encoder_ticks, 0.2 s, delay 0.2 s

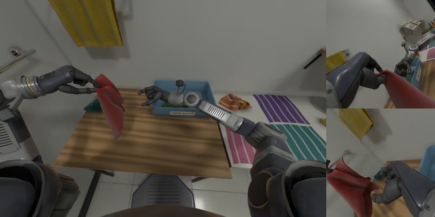R joints 37 59 -88 93 113 -22 28, 475 103 225, -33 92 -21, 94 33 0, 41, tips 15 9 124, 15 85 125, 6 44 74, -10 40 66, -21 39 60. L joints 74 50 -35 105 114 -86 -37, 414 250 347, 36 -59 -72, -37 62 -69, 0, tips 17 -39 123, 16 -57 124, 6 -45 62, -10 -43 56, -22 -42 51. Torso joints 502. Base. Head 0 52. Camera 108 1 616, 61 0 -79, 0 -100 0
2470,2717,1052,3103,3330,1796,2366,41,15,9,124,15,85,125,6,44,74,-10,40,66,-21,39,60,2885,2614,1654,3247,3341,1072,1626,0,17,-39,123,16,-57,124,6,-45,62,-10,-43,56,-22,-42,51,502,0,0,2048,2048,2640

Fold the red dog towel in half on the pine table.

2383,2678,1167,2985,3401,1658,2224,36,15,14,124,15,80,125,6,44,73,-10,40,66,-22,40,59,2885,2615,1653,3245,3341,1072,1625,0,16,-46,120,17,-48,121,6,-44,63,-10,-43,55,-21,-41,51,502,0,0,2048,2048,2640
